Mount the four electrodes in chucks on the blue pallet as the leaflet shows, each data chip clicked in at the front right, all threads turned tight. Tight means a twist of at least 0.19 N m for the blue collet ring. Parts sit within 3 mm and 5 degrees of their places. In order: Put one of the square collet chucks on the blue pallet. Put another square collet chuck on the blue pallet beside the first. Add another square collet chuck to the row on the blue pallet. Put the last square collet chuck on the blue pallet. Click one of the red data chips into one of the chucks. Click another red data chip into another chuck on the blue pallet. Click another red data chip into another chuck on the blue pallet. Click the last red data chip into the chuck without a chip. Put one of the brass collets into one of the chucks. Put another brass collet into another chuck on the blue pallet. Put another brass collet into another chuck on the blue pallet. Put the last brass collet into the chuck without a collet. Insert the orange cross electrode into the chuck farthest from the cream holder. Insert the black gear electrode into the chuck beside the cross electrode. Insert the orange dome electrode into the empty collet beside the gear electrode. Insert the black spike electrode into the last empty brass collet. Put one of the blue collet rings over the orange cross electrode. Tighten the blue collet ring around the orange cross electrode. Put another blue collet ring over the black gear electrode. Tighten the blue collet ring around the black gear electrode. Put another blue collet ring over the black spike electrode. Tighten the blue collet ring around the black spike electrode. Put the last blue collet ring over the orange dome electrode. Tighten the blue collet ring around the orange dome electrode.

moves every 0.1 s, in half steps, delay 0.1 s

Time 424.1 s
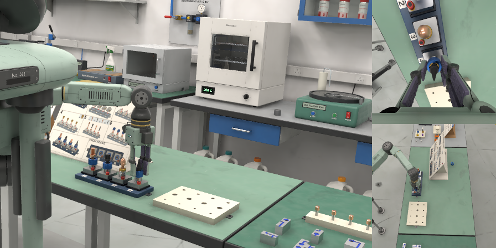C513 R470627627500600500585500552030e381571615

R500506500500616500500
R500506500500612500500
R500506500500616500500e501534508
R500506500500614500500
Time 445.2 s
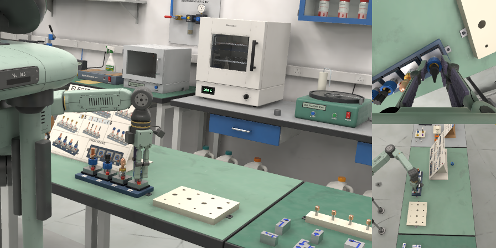C513 R471629627500600500526500403030e382581617

R500500500500612500500e500504500
R500500500500612500500e498488498
R500500500500614500500
R500500500500612500500
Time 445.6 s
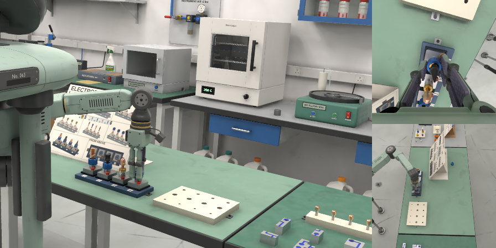C513 R471629627500600500455500411030e382581617

R500500500500608500500
R500500500500600500500e500502500
R500500500500582500500e495480495
R500500500500564500500
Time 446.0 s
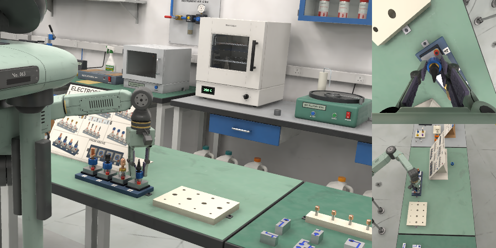C513 R471629627500600500405500468030e382583618

R500500500500538500500
hold
hold
R500500500500504498516
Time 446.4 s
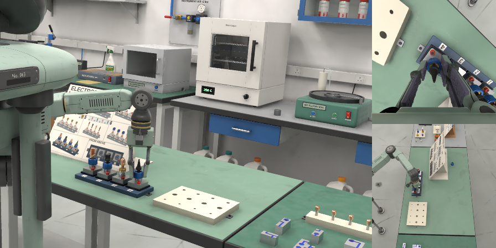C513 R471629627500600500400500497030e382581617

hold
hold
hold
hold
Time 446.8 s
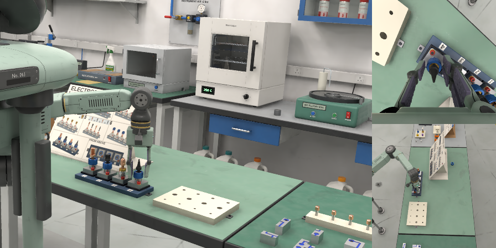C513 R471629627500600500400500498046e382581617

hold
R500482500500478500500
R500464500500452500500
R500452500500428500500
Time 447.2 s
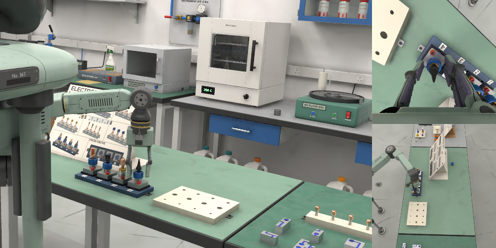C513 R471628627500600500400500493046e382580617

R500452500500410502500
R500452500500402502500
R500452500500400500500
R502452500498402500500
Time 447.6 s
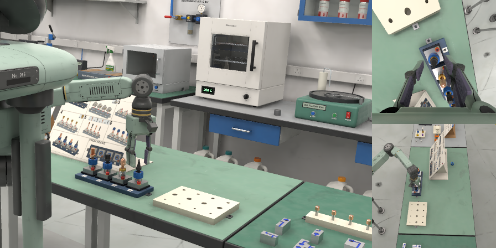C513 R471617627500600500423500436046e383571615

R504452502498402502500
R506452503496400501500
R508452503494400501500
R508454503494404499500e509480493
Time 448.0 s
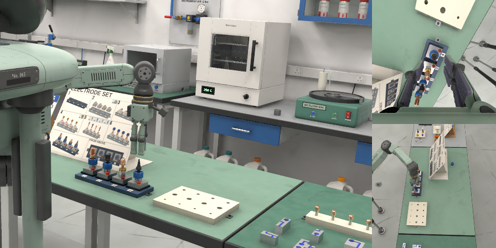C513 R471607628499600498487498401046e384560612

R508452503494402497500e506488497
R508454503494402497500e504496499
R507454505494402497500e503488494
R509456505495404495500e501492496
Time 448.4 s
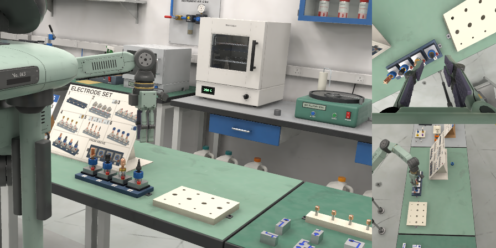C513 R473597628504600495555494417046e386557610

R509454505497406494500e497488494
R509454505497404494500e499492496
R511454506499406494500e501494496
R511454506499404492500e502492496
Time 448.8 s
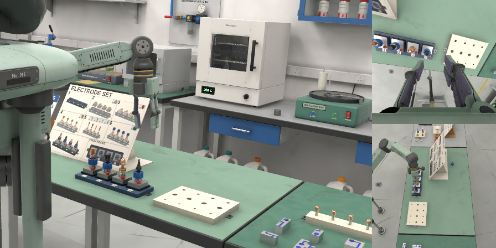C513 R475585630512599498598488482046e385554609

R509456505501406492500e504490497
R509454505503406492500e511488495
R511454506503404492500e517478492
R511456507505406495500e525478493
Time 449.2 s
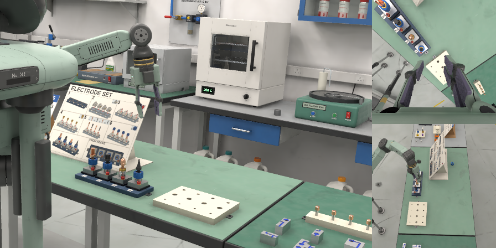C513 R477576631516598509585482549046e387551608

R509456507507408495500e528470487
R507462505507420495500e525462479
R505470505504440497500e521464479
R504484502502466498500e516480488
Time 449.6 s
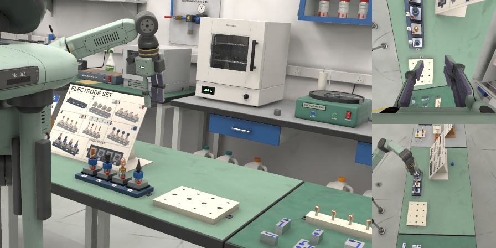C513 R479567632510597522540476589046e393544604

R502496502502488500500
R500500500
hold
hold
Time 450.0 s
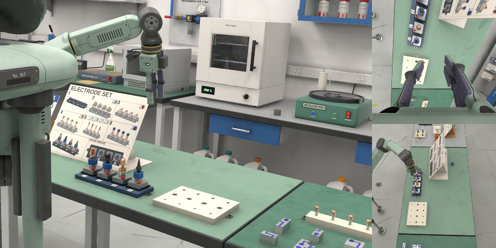C513 R480565632508597523531475592046e394543603

B501502500
B503505499
B505508498
B506511497
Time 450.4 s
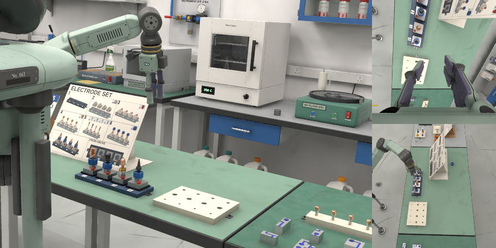C513 R479565633508597524531475592046e393543604

B508515496
B510518495
B512521495
B514525494
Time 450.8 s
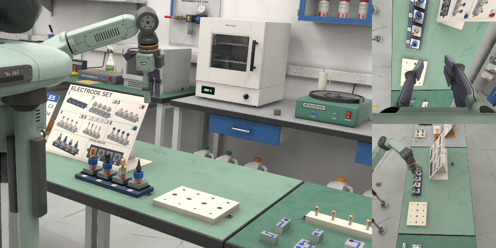C513 R476565637508597523532475591046e390543609

B515527493
B516530492
B518532492
B519534491
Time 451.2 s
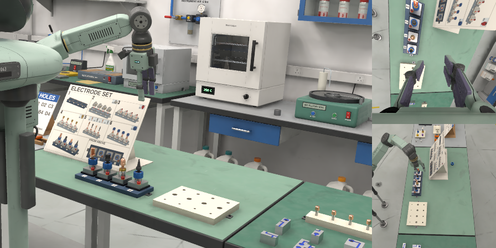C513 R471565645509597523534475591046e384543619

B521537491
B522539490
B523541490
B523541490
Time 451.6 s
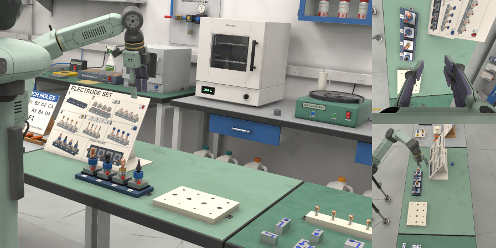C513 R463565658510597523537475590046e374543636

B525544489
B525544489
B525545488
B525545488
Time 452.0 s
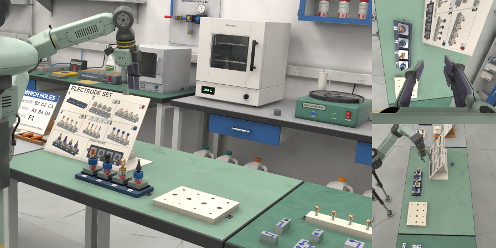C513 R456565670510597523539475588046e367543649

B525545489
B526545489
B526545489
B525544489
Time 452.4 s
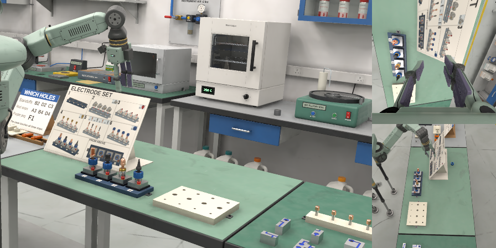C513 R448565684511597522543475587046e359543666

B525544489
B524544489
B523542489
B522540489
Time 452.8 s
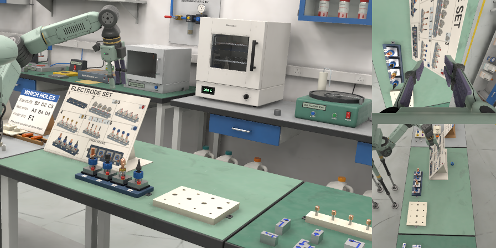C513 R440565698512597522545475586046e351543683

B522537490
B521536491
B520535492
B517532492
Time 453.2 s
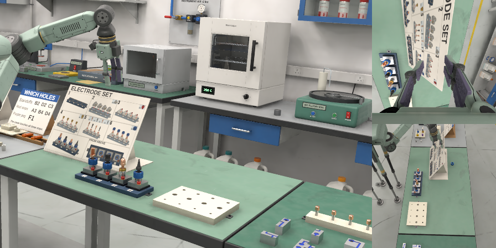C513 R435565711512597522548475584046e345543699

B516529493
B515527493
B514524494
B512521495
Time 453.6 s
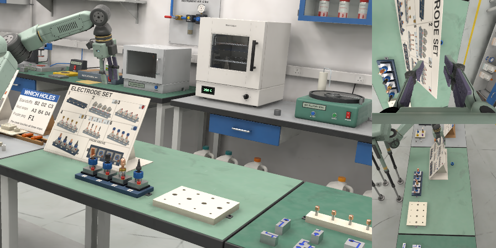C513 R430565722513597521550475583046e339543713

B510517495
B507514496
B506511497
B504508498
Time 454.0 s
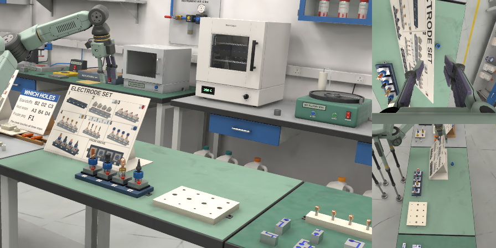C513 R428565727513597521551475582046e337543718

hold
hold
hold
R514500516
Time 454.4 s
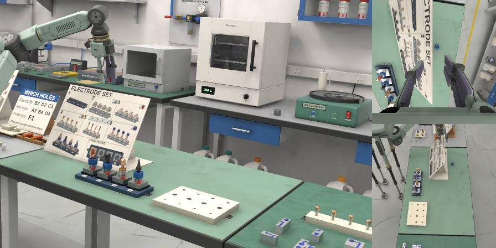C513 R427565728513597521551475582046e337543720

R530502536
R547508557498500502500
R558516568496500503500
R558534566491500505500
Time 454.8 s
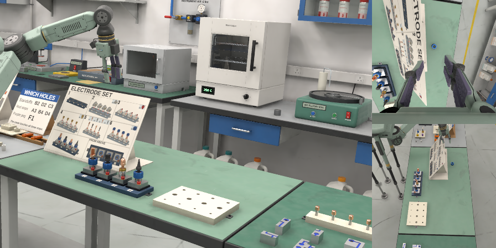C513 R434566737512597519552477583046e348545719

R549554557489500507500
R535578541485500510500
R523594525482500512500
R512606514480500512500
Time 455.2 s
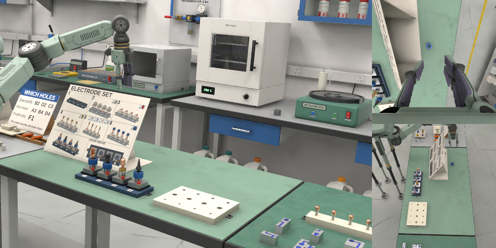C513 R443577747507599511553488584046e359551720

R505606505481500510500
R500604500483500510500
R498596498485500510500
R498582498487500508500
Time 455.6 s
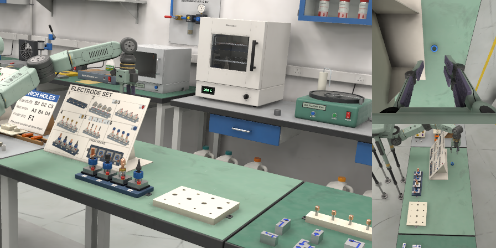C513 R445602748497600495553506585046e364566725

R500564498489500507500
R498546498493500505500
R498532498496500503500
R500516500
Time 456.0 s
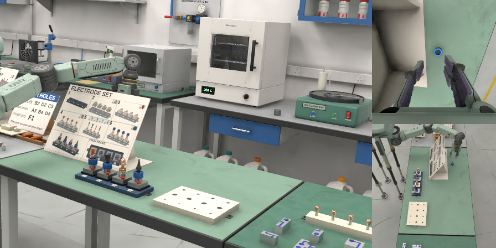C513 R445615748492599488553514584046e366572726

hold
R500500500
hold
hold
Re499484496
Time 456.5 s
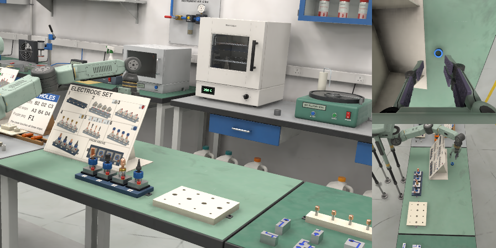C513 R445616748492599487552515584046e366572726

Re497468492
Re498458486
Re500454482
Re503456480
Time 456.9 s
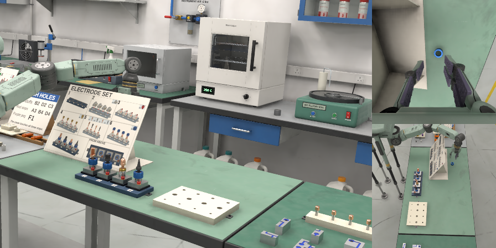C513 R445616748492599487552515584046e366567724

Re505458478
R500500500e507460477
Re509462477
Re512464473
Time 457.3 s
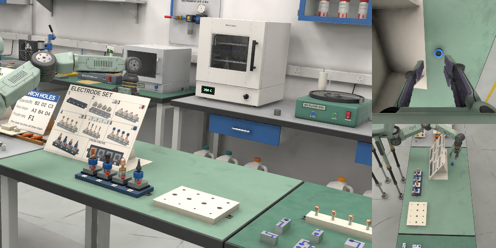C513 R445616748492599487552515584046e367556718

Re512466473
hold
hold
Re502496496
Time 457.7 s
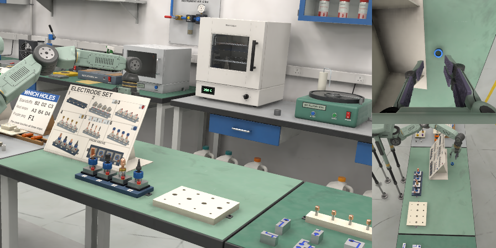C513 R445616748492599487552515584046e369552715

hold
hold
R500514500
R500530502e492520515
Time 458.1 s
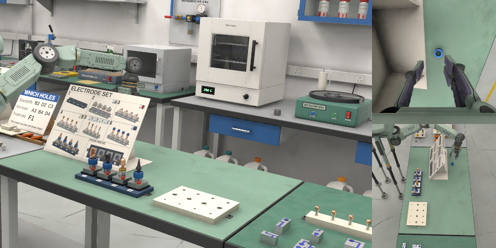C513 R445616748492599487553515584046e369551715

R500538500e489530523
R500538500e489530523
R500532500e491526519
R500524500e494518513
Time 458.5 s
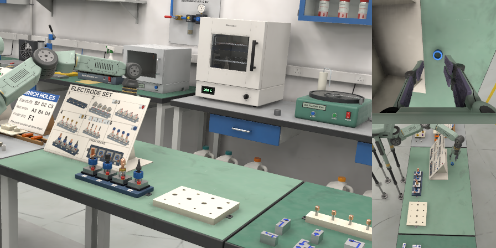C513 R445624748492599487553515584046e367558719

R500514502
hold
R500500500
hold
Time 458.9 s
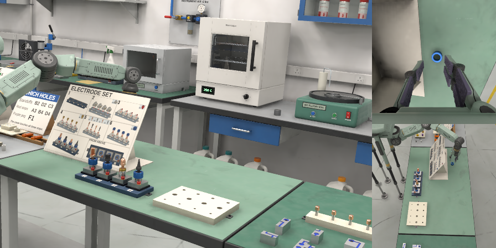C513 R445626748492599487552515584046e367559720

R500502500
R500518500e495514507
R500536500e494528515
R500540500e494532517
R500530500e494524513
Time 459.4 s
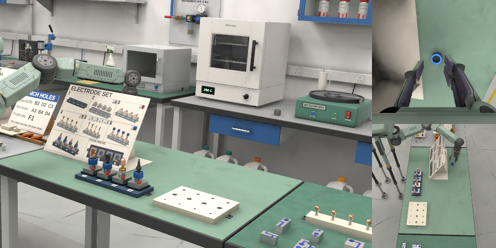C513 R445632748492599487553515584046e366563723

R500516500
hold
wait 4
R498500502
hold
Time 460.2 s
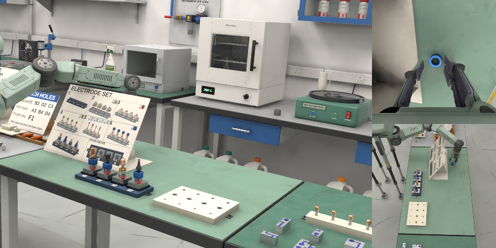C513 R445634748492599487552515584046e365565724

hold
hold
hold
Re505484491
Re513470479
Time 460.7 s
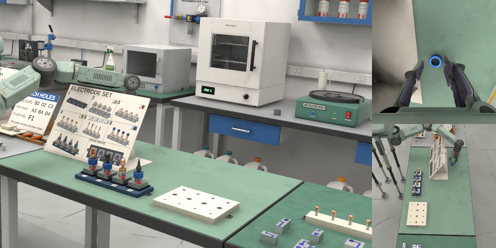C513 R444634748492599487552515584046e365565724

Re515464476
Re517468476
Re517468474
Re520472472
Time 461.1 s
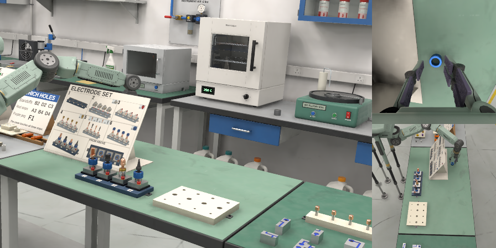C513 R444634748492599487553515584046e369556717

Re520474472
Re515482480
hold
hold
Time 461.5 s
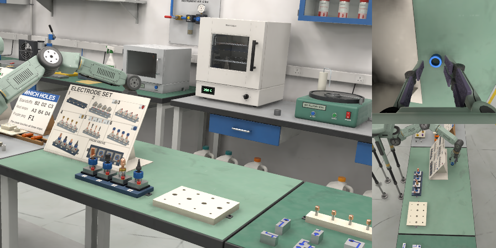C513 R444634748492599487552515584046e372553714

hold
R500516500
R500530500e494520515
R500530500e491522519
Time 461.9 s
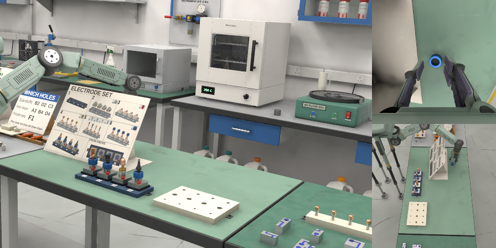C513 R444636748492599487553515584046e372555715

R500518500e492516513
R500508500
hold
hold
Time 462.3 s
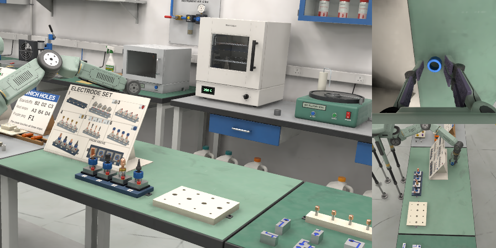C513 R444640748492599487552515584046e371557717

R500498500500500500475
hold
hold
hold
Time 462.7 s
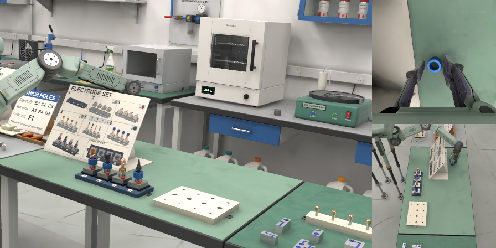C513 R444640748492599487552515584035e371557716

hold
hold
hold
hold
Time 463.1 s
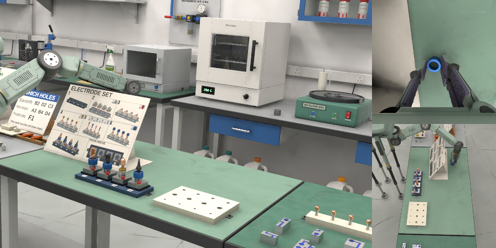C513 R444640748492599487553515584030e371557716

R500502500
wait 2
R500480500e494498503
R500454500e485494504
R500424500502498498500e479488505
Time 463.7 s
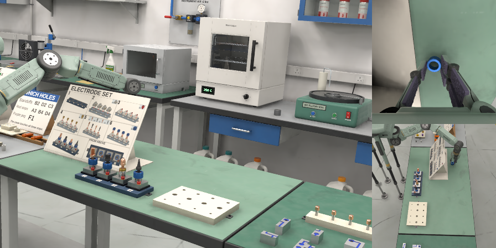C513 R445637748492599487553515584030e371557717

R500406500502500498500e477490507
R500396500504500497500e477488507
R500392500506500497500e479488503
R501392496511502493500e478484501
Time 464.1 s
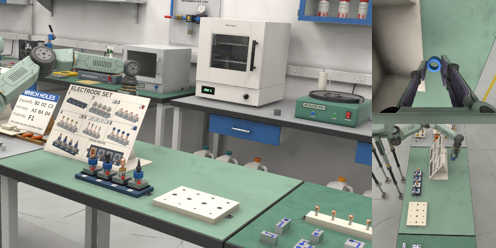C513 R445617748494599491552511584030e366554718

R503392492515504490500e474482501
R503392490518504488500e474482501
R504390486520506488500e476482499
R503396478520508488500e480484499
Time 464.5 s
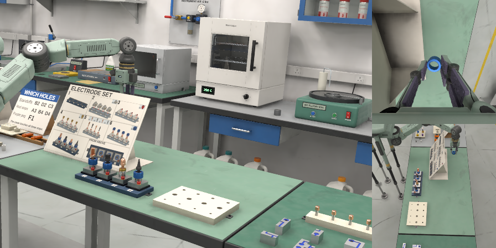C513 R445590746503600504556495583030e359549718

R506400467520512486500e482488500
R508410453518514486500e488496502
R510416435516516488500e496500501
R511440419511518491500e502494496
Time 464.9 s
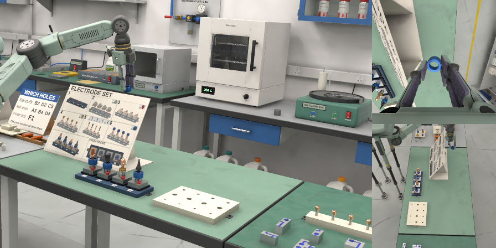C513 R446572738513598516561479577030e356547718

R514462405505520495500
R513480397500522498500
R514494391498524502500e523502493
R514508391498522504500e536518499
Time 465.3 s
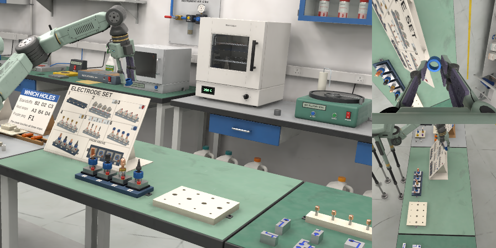C513 R449564718519597518571474566030e356545716

R514518391495522505500e539518495
R511530397493520509500e537512491
R511540399493520511500e540514489
R513546401493520511500
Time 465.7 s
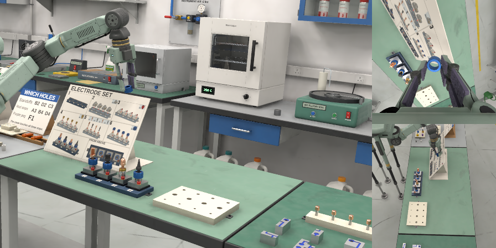C513 R451569695517598512581480555030e364548715

R513546401491520511500
R511546403492518513500
R511550403492518513500
R510554405492516513500
